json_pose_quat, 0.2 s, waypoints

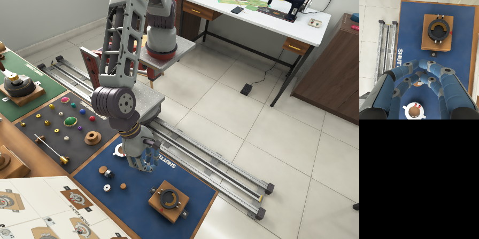R 693 -567 858, 35 5 -93, 12 -99 -1, 0, tips 18 -7 145, 18 6 146, -18 9 146, -18 -8 146. Camera 886 -767 1426, -30 56 -77, 82 56 9
{"arm": {"position": [0.693, -0.567, 0.858], "rotation": [0.014, -0.982, -0.056, -0.180], "gripper": 0.000, "thumb": [0.018, -0.007, 0.145], "index": [0.018, 0.006, 0.146], "middle": [-0.018, 0.009, 0.146], "ring": [-0.018, -0.008, 0.146]}}

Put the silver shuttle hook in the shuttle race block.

{"arm": {"position": [0.717, -0.580, 0.866], "rotation": [-0.010, -0.980, 0.078, -0.180], "thumb": [0.018, -0.006, 0.145], "index": [0.018, 0.004, 0.145], "middle": [-0.018, 0.005, 0.144], "ring": [-0.018, -0.004, 0.144]}}
